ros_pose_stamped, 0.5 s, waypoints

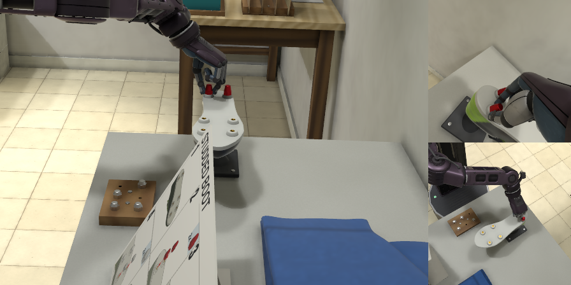R 594 42 967, 0 0 -100, 100 1 0, 4, tips 13 27 105, 13 50 105, 5 37 60, -8 33 54, -18 33 48. Base. Camera 583 -1344 1499, 2 90 -43, 100 0 4
pose: {position: {x: 0.5942, y: 0.0425, z: 0.9666}, orientation: {x: 0.704, y: 0.710, z: -0.001, w: 0.000}}
gripper: {position: 0.0038}
thumb: {thumb_x: 0.0126, thumb_y: 0.0271, thumb_z: 0.1052}
index: {index_x: 0.0131, index_y: 0.0499, index_z: 0.1051}
middle: {middle_x: 0.0051, middle_y: 0.0371, middle_z: 0.0599}
ring: {ring_x: -0.0080, ring_y: 0.0330, ring_z: 0.0545}
little: {little_x: -0.0176, little_y: 0.0332, little_z: 0.0484}
base: {forward: 0.0000, left: 0.0000, turn_left: 0.000}

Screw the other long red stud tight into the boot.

pose: {position: {x: 0.5941, y: 0.0427, z: 0.9664}, orientation: {x: 0.704, y: 0.710, z: -0.001, w: 0.000}}
gripper: {position: 0.0091}
thumb: {thumb_x: 0.0055, thumb_y: 0.0249, thumb_z: 0.1044}
index: {index_x: 0.0202, index_y: 0.0534, index_z: 0.1052}
middle: {middle_x: 0.0051, middle_y: 0.0370, middle_z: 0.0599}
ring: {ring_x: -0.0081, ring_y: 0.0331, ring_z: 0.0542}
little: {little_x: -0.0173, little_y: 0.0332, little_z: 0.0479}
base: {forward: -0.0002, left: -0.0001, turn_left: 0.000}
